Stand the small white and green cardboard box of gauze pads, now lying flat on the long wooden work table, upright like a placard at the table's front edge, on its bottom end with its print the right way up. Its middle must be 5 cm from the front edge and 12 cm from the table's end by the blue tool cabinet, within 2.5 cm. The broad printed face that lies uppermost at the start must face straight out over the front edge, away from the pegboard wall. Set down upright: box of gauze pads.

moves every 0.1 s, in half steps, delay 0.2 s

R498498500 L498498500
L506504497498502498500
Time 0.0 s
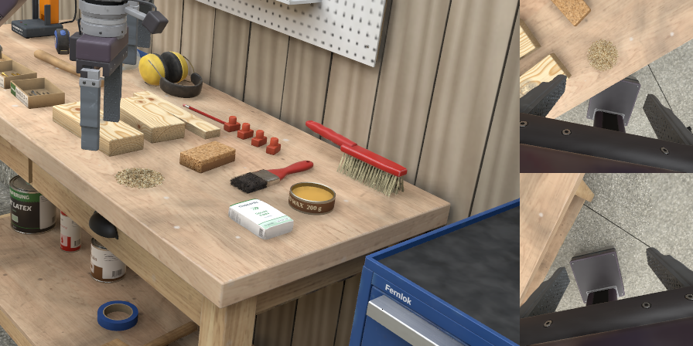C524 R451613532500600500492500400110e394573535 L452605616500600500492500400110e398571624

L519514491495508495497
L536526485492514489500
L553536476490520483500
L567542471487524480500
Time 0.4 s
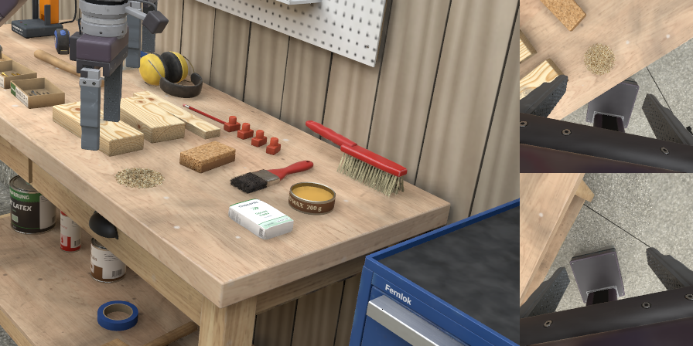C524 R451613532500600500492500400110e394573535 L455608614503600498488498401107e399571624

L576548467487526476496
L580552467486528474500
L578552467486526474500
L576552465484526472500
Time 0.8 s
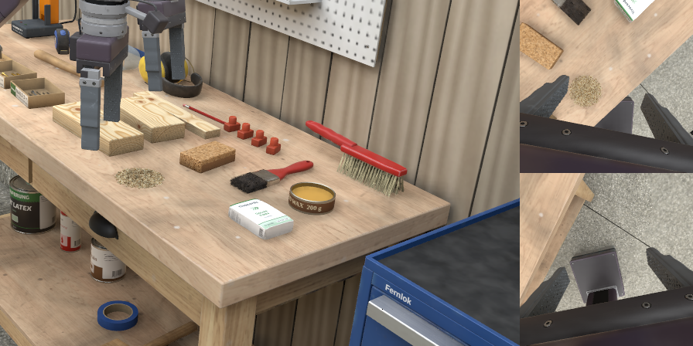C524 R451613532500600500492500400110e394573535 L467616609514598489473493404103e399572625

L574550466484526470497
L570550466486524470500
L566550467486524472500
L562550465484524472500
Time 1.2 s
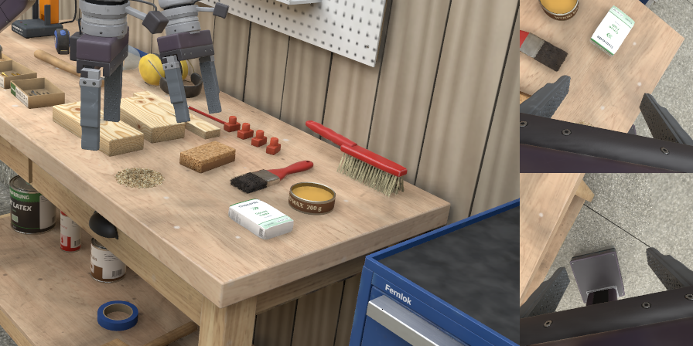C524 R451613532500600500492500400110e394573535 L486629600530591472450490414100e402574626

L562550465484524472500
L558546470488522471500
L553542473490520473497
L543536476491516477497
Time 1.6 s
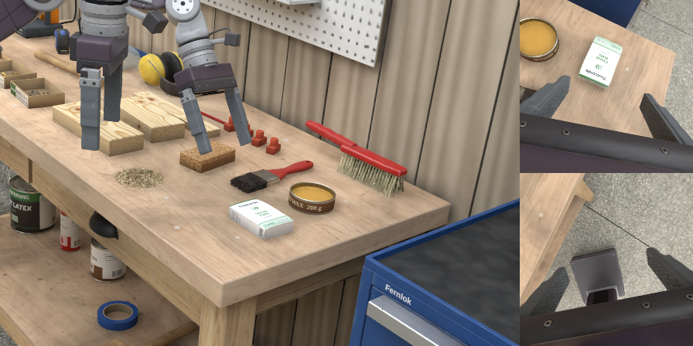C524 R451613532500600500492500400110e394573535 L499640593540581457434492425100e408579627

L535532479492512483497
L526526482494508487500
L516520488497506490500
L507512493
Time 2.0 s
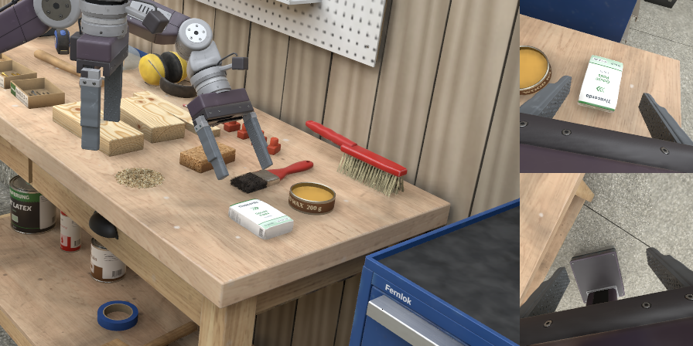C524 R451613532500600500492500400110e394573535 L507648588545573449426498433097e414586627

L502504498
hold
hold
hold
hold
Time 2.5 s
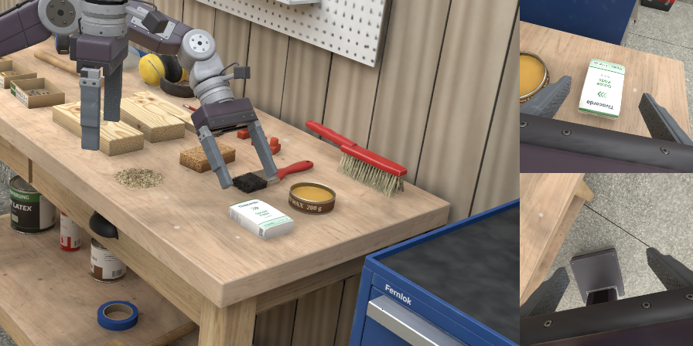C524 R451613532500600500492500400110e394573535 L510651587546571446424500435097e416589627

hold
L496496501
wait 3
L505512495
L511528490
L516544484
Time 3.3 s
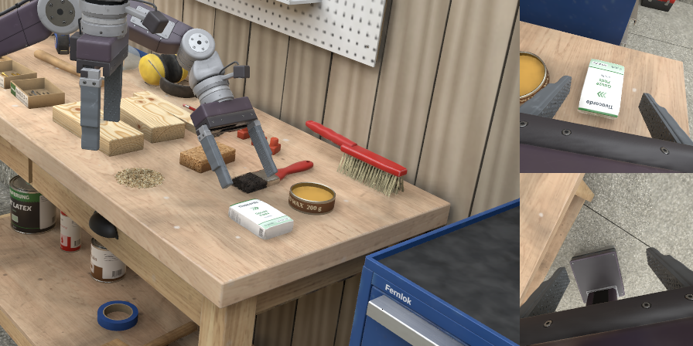C524 R451613532500600500492500400110e394573535 L510651587546571446424500435097e416589627

L517550479
L515548480
L514540484
L509530489
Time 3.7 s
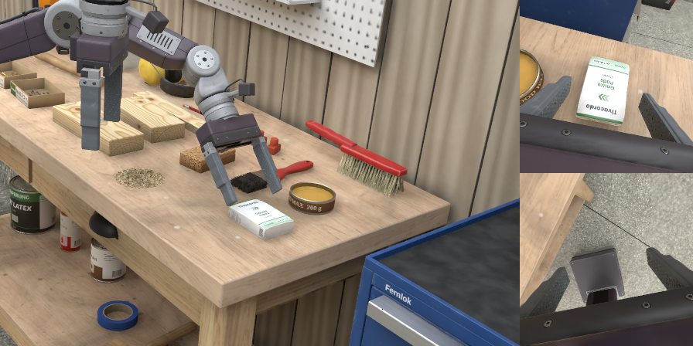C524 R451613532500600500492500400110e394573535 L513659583546571446424500435097e420596625

L505518493
L501508496
hold
hold
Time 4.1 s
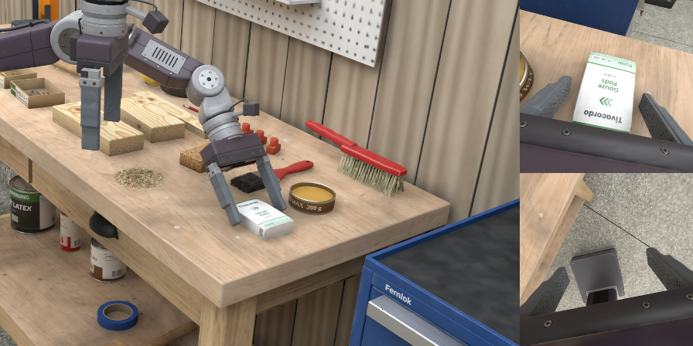C524 R451613532500600500492500400110e394573535 L516666581546571446424500435097e423602624

L498496500500500500471
hold
hold
hold
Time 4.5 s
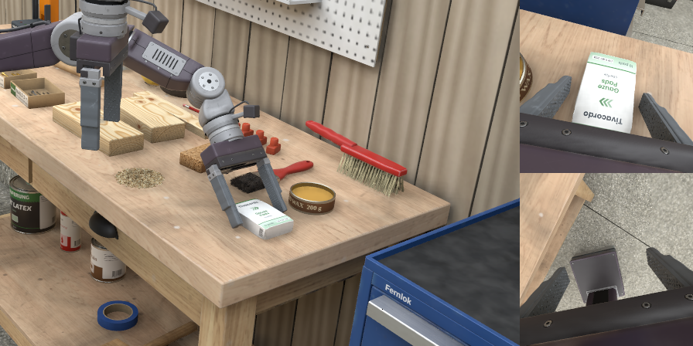C524 R451613532500600500492500400110e394573535 L516667580546571446424500435097e423602624

L496496501
L494486501
L494474499
L487468494
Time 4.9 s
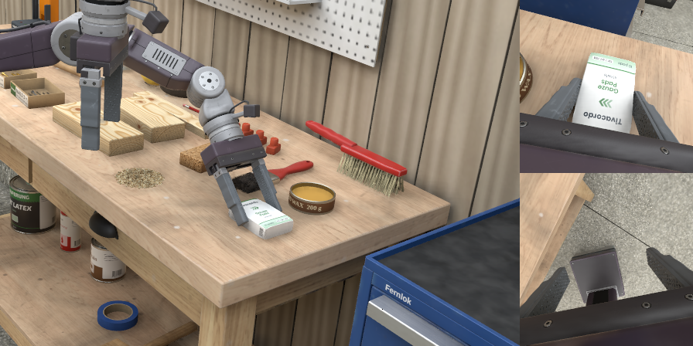C524 R451613532500600500492500400110e394573535 L516667580546571446424500435071e423602624

L483468490
L481476491
L485484494
L490492497
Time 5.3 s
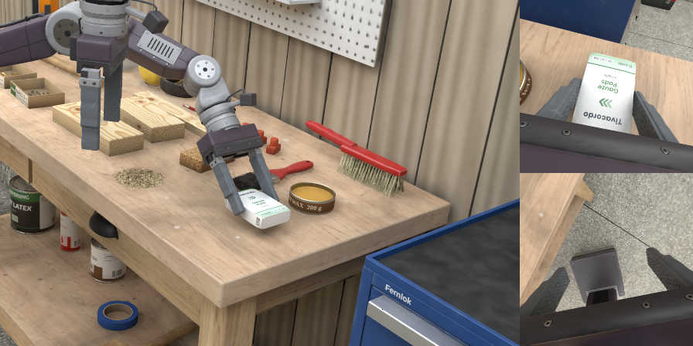C524 R451613532500600500492500400110e394573535 L514660579546571446424500435071e421597623

hold
hold
L498498500
L496498499
L483494492500498500500
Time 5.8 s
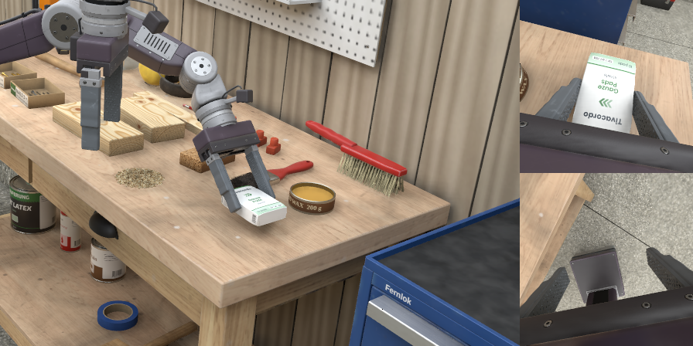C524 R451613532500600500492500400110e394573535 L512659578546571446424500435071e419595623

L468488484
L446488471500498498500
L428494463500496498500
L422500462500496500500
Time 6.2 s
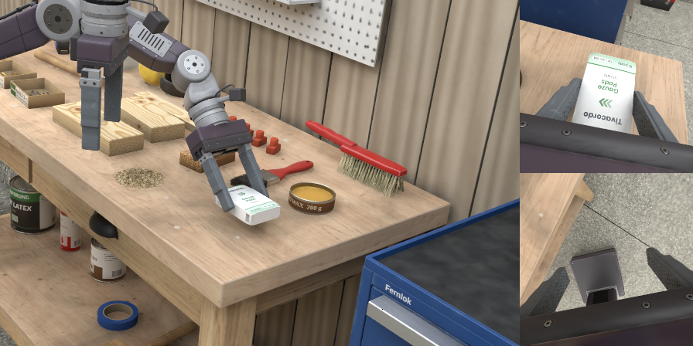C524 R451613532500600500492500400110e394573535 L508658576547570447425500434071e417591622

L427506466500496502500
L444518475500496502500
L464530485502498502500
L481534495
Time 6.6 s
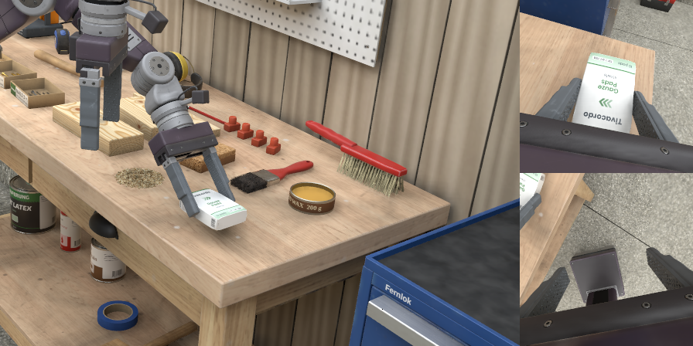C524 R451613531500600500492500400110e394573535 L493659568549570448427500431071e407579618

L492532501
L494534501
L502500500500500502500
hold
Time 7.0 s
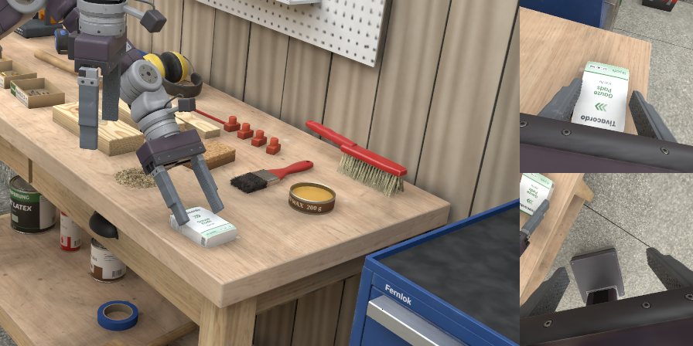C524 R450612532500600500492500400110e394573535 L489662567551569450428503431068e405578616

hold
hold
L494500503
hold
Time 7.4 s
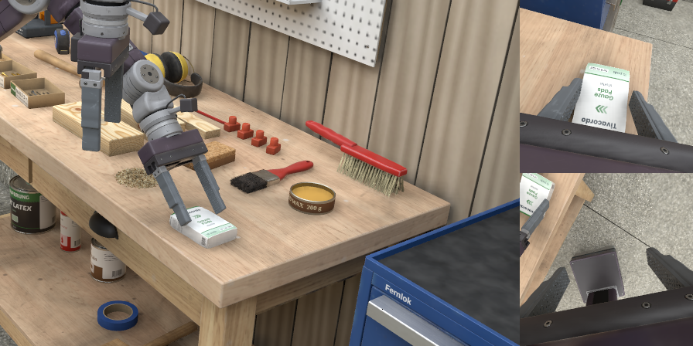C524 R451613531500600500492500400110e394573535 L490662567551570450428503431068e405578616

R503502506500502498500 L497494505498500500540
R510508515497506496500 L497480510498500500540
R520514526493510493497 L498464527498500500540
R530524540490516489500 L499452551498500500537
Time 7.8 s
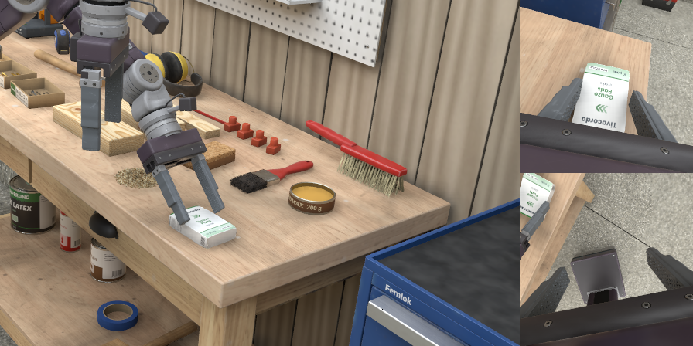C524 R451613532501600500491500400110e394573535 L490661567551570449428502431068e405578616

R540532553488522484495 L500448575
R546538558487526482500 L504450590
R549540560487526480500 L505456598498502500500
R549542560489526475500 L508462602
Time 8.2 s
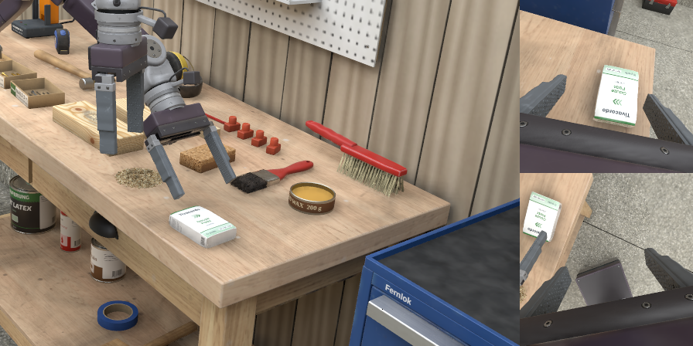C524 R459619541508599491477493403105e393572540 L490651579551569449428501431110e401573622

R547542560488524473497 L506466604
R542544559488524473500 L506468604502500502500
R540546555489524475500 L506470602
R537546551490522473500 L506474602
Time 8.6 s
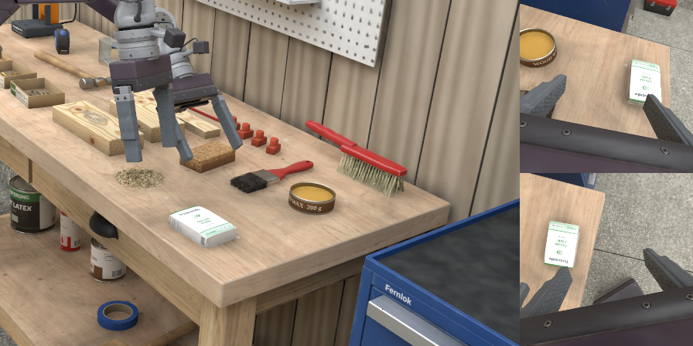C524 R468628552520596481460490409102e394574549 L492644599550569447427500431110e399571632

R535544548490522473496 L504476598502498500500
R533542546490522473500 L502478587
R528540543490520475500 L502480572
R523536535493516477500 L502484560
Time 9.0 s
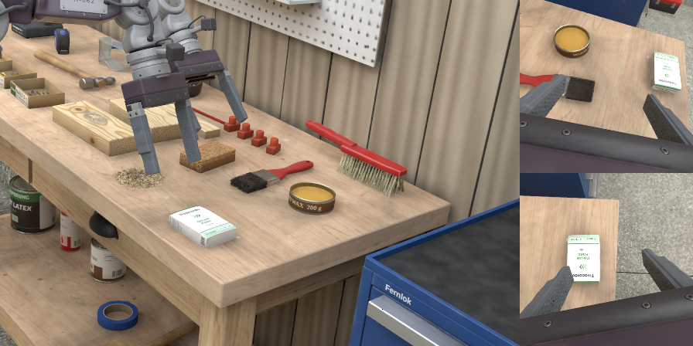C524 R477639565534588466441492419098e396579559 L493638623550570448428501431110e400573641

R520530528493514479500 L500486546502500498500
R517526518496512482500 L498490531
R512522511496508486500 L499492518
R509520505497504492500 L499494506
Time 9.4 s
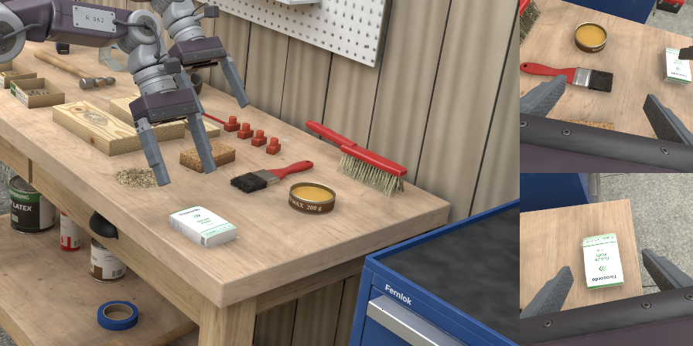C524 R483647572542579456431497428098e399587567 L494635636550570449428502431110e401575647

R504516501499502496500
R502508498
L498498498
hold
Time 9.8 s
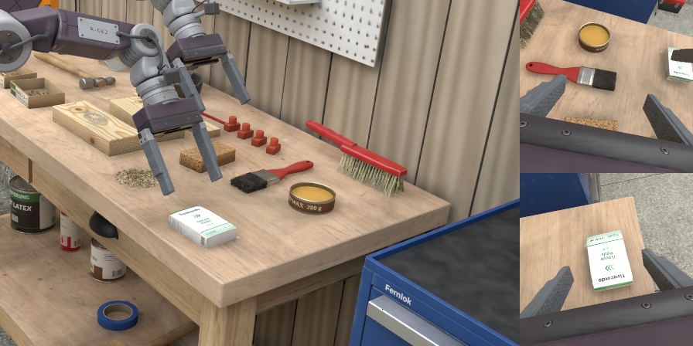C524 R485651574545577454428500430098e401592570 L494634637550570449428502431110e401576648

hold
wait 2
R495496497 L497498496
hold
L497498496
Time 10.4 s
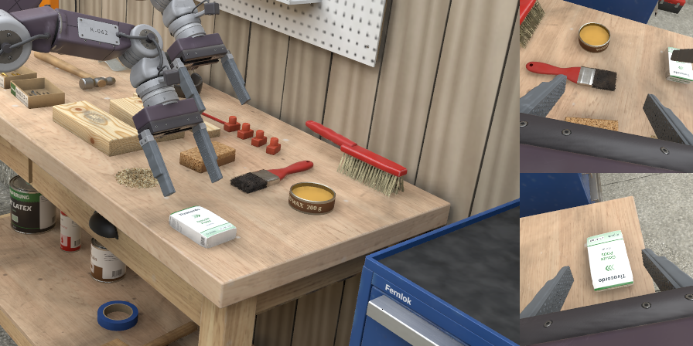C524 R485651573545577454429500430098e401592570 L494634637550570449428502431110e401576648

hold
hold
R503514494
R509530491
R512544486
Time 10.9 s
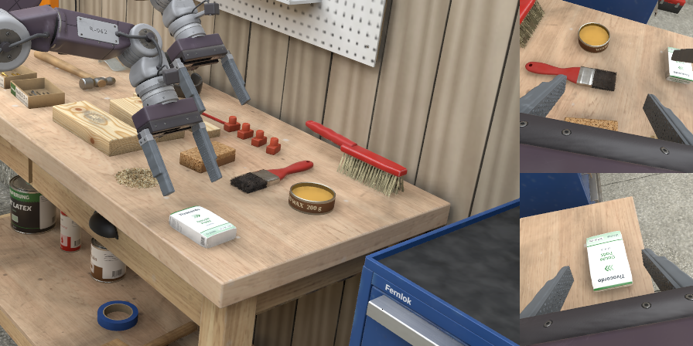C524 R485651573545577454429500430098e400591570 L494634637550570449428502431110e401576648

R516550482
R513550480
R512542484
R507530489
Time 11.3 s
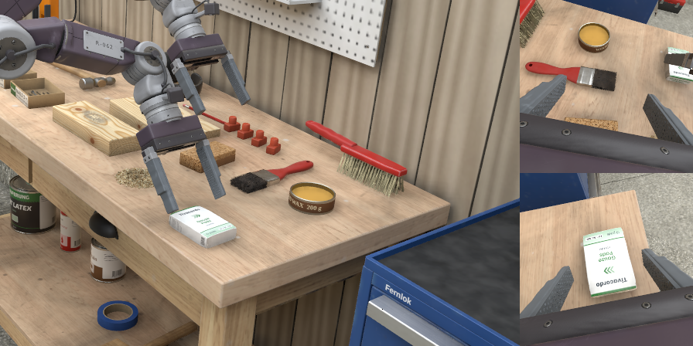C524 R487659571545577454428500430098e403595570 L494634637550570449428502431110e401576648

R505518491
R501508494
hold
R498498500
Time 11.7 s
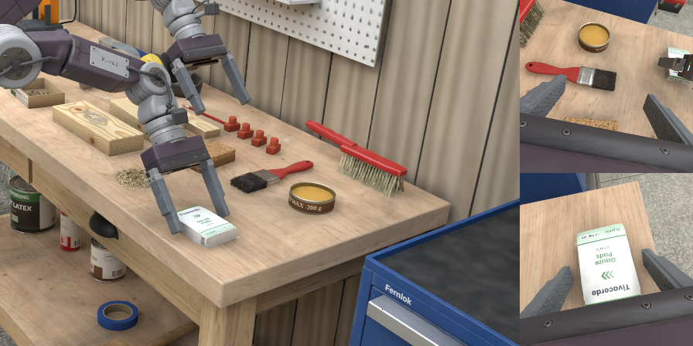C524 R489666569545577454428500430098e405598569 L494634637550570449428502431110e401576648

R498498500500500500470
hold
hold
hold
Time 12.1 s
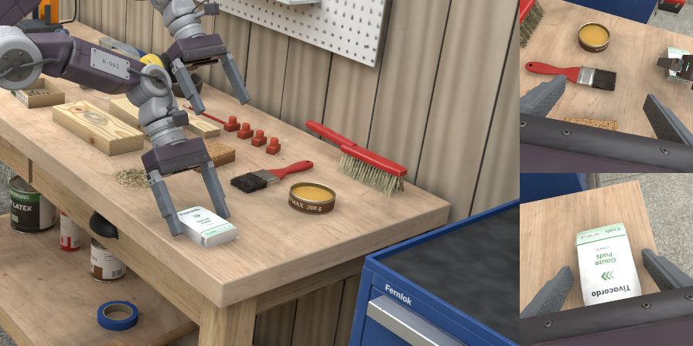C524 R490667568545577454428500430098e406598569 L494634637550570449428502431110e401576648

hold
hold
R495490497502502500500
R495478497504504499500
R493468495508508499500
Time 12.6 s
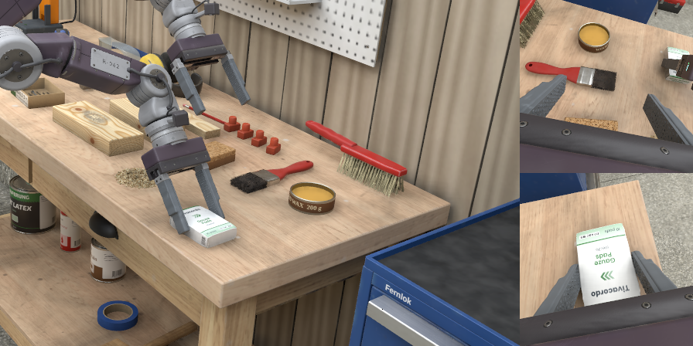C524 R490667568545577454428500430071e406598569 L494634637550570449428502431110e401576648

R491466495514512498500
R491468493516512500500
R491474493514510500500
R493482495510508499500
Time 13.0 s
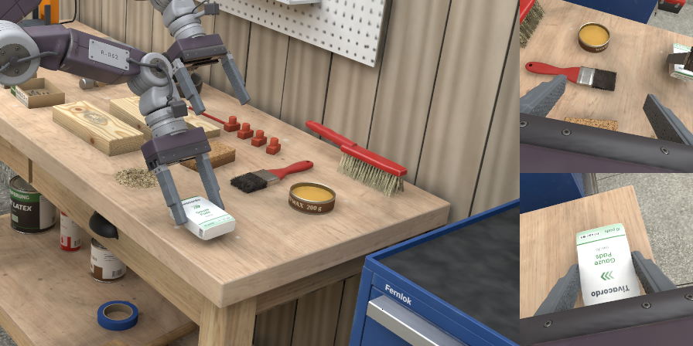C524 R489662568543579456425504434071e405595568 L494634637550570449428502431110e401576648

R494488497508506499500
R495492497504504499500
R498496498502502500500
R498498498
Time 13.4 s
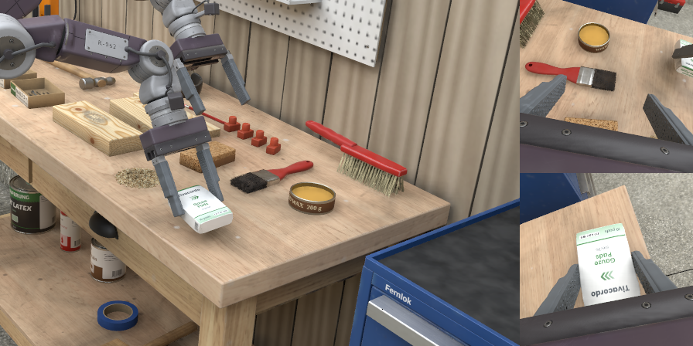C524 R488658567541582460421509439071e404592565 L494634637550570449428502431110e401576648

hold
hold
R495490497506504499500
R495482497512508498500
R493476495518514498500
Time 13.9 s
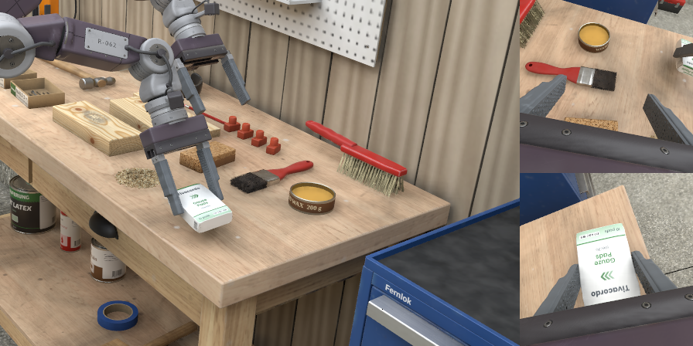C524 R488657567540583461420510440071e404592565 L494634637550570449428502431110e401576648

R493474493524518497500
R493472493530520498500
R493472491532522498500
R493474493532522498500
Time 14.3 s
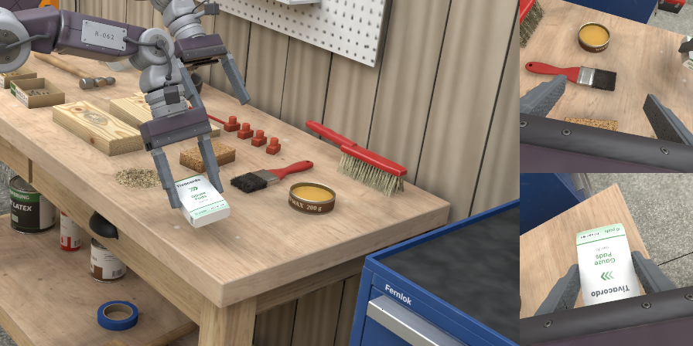C524 R487654567539586466416517448071e403588562 L494634637550570449428502431110e401576648

R495474493532520498500
R497474490534520495500
R497476490534520495500
R499478492534520497500
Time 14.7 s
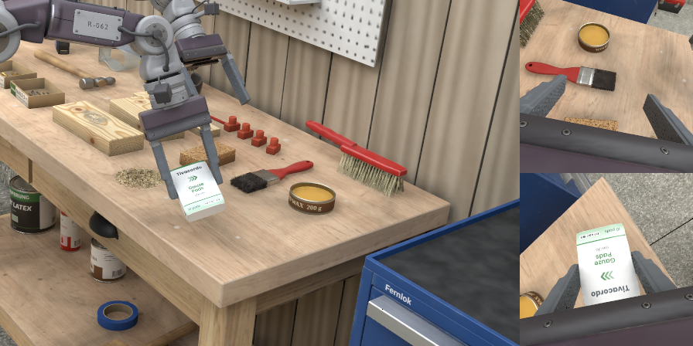C524 R486648565536592483409530470071e401583555 L494634637550570449428502431110e401576648

R499480492534520497500
R499482492534520497500
R501484492534518497500
R501488492534518497500
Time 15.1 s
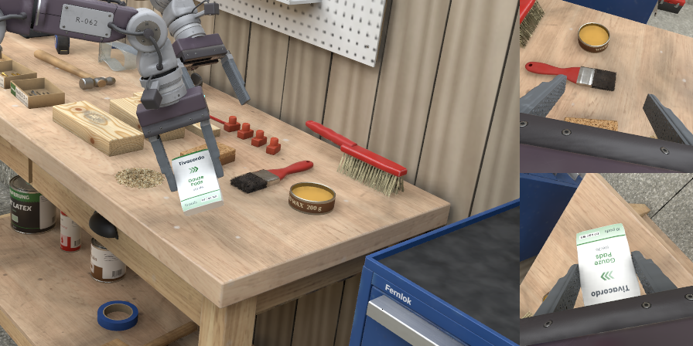C524 R486644564537593499408537490071e399578549 L494634637550570449428502431110e401576648

R501492492534518497500
R501496492534518499500
R501498494534518499500
R501500494534520499500
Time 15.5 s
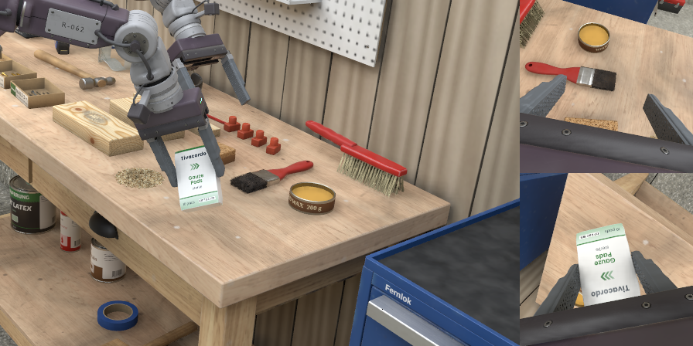C524 R487641562541590518409538515071e396575542 L494634637550570449428502431110e401576648

R503504494534520499500
R503506495532520500500
R503508495533522502500
R503510494531524502500
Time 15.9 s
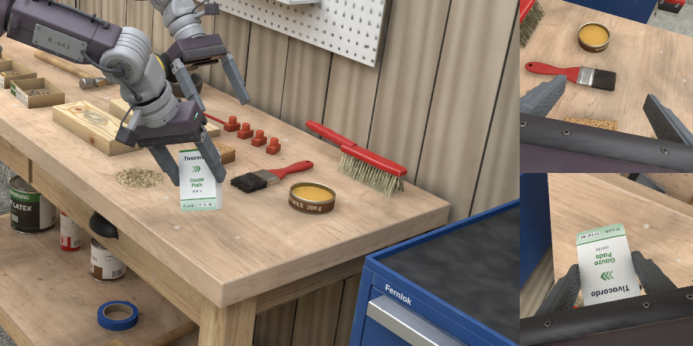C524 R488641561545583534413532537071e394574537 L494634637550570449428502431110e401576648

R505514491531524502500
R505516493531522504500
R505518491529522504500
R503520492525522503500
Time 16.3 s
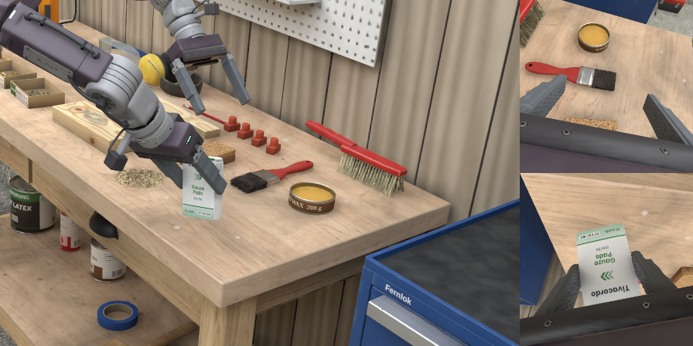C524 R489644560551574544421520558071e394573534 L494634637550570449428502431110e401576648

R501520492521520503500
R501524494517516504500
R501528494512512502500
R499530496
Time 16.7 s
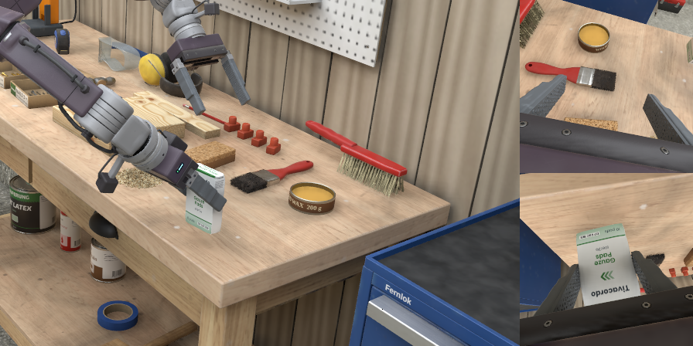C524 R490648559556567549430507571071e395574532 L494634637550570449428502431110e401576648

R498528498502502500500
R498522500
R498514500
R498506498
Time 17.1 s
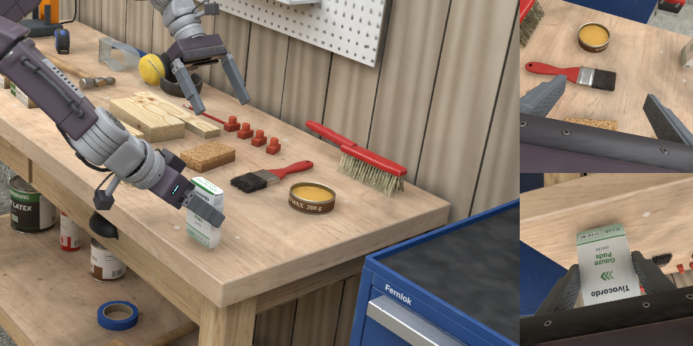C524 R491655558558564550435500576071e398577531 L494634637550570449428502431110e401576648

R498504498
hold
hold
R498504498500500502539
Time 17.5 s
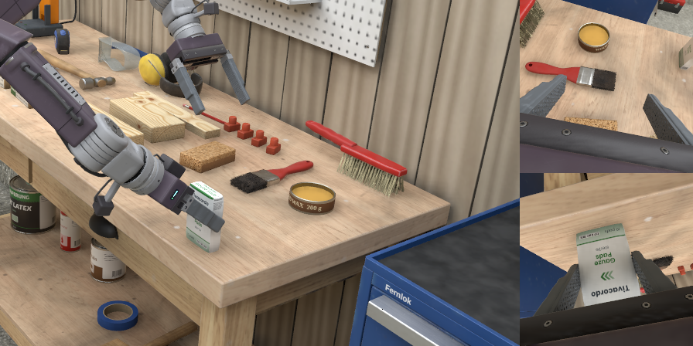C524 R491657558559564550435500576071e399577531 L494634637550570449428502431110e401576648

hold
hold
hold
hold
hold
